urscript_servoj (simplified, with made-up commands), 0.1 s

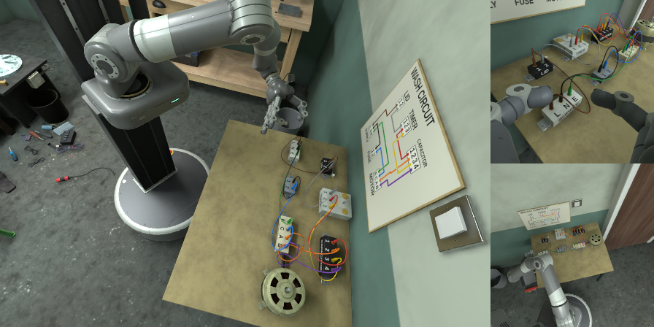R joints -35 64 46 107 120 -131 107, 467 410 138, 90 -28 -34, -28 -96 6, 45, tips 0 -36 158, 30 122 160, 0 33 160, -30 123 158. Torso joints 775. Base. Camera 706 -200 760, -31 45 -84, 71 70 11
servoj([-0.6187, 1.1100, 0.7959, 1.8618, 2.0912, -2.2905, 1.8601])
rq_move(179)
set_thumb([0.000, -0.036, 0.158])
set_index([0.030, 0.122, 0.160])
set_middle([0.000, 0.033, 0.160])
set_ring([-0.030, 0.123, 0.158])
set_torso([0.775])
set_base([0.000, 0.000, 0.0000])

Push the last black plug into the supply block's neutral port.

servoj([-0.5655, 1.0774, 0.8347, 2.0260, 1.9732, -2.2753, 1.8660])
rq_move(180)
set_index([0.030, 0.125, 0.157])
set_ring([-0.030, 0.125, 0.157])
set_base([0.000, 0.000, 0.0002])
